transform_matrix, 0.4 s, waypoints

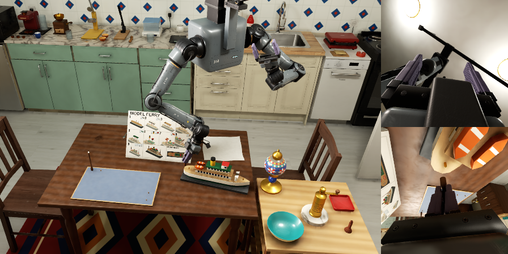R 259 -381 127, -5 -49 -87, 99 -10 0, 10. L 384 -10 794, -12 -45 89, 78 50 36, 94. Base. Camera 1539 -1163 1379, -70 44 -56, 53 85 1
right matrix: 0.090 0.995 -0.050 0.259 0.868 -0.103 -0.485 -0.381 -0.488 0.000 -0.873 0.127; gripper: 0.010
left matrix: 0.609 0.784 -0.124 0.384 -0.739 0.503 -0.448 -0.010 -0.289 0.365 0.885 0.794; gripper: 0.094
base: 0.000 0.000 0.000

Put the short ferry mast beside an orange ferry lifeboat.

right matrix: 0.091 0.995 -0.048 0.273 0.869 -0.103 -0.484 -0.362 -0.486 0.003 -0.874 0.120; gripper: 0.000
left matrix: 0.606 0.785 -0.126 0.384 -0.740 0.499 -0.451 -0.010 -0.291 0.367 0.883 0.794
base: 0.000 -0.001 0.000
